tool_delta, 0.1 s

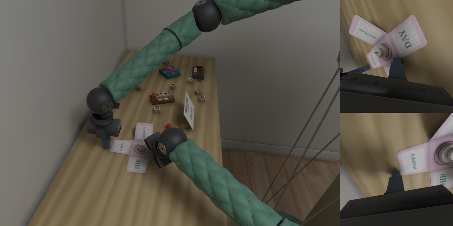R -201 696 656, 0 100 0, 99 0 -12, 0. L -38 700 617, -36 81 45, 51 58 -63, 0. Base. Camera 717, 3 63 78, 100 -5 0

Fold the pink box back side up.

R500500500500500500500 L500503503499500500501 B500500500
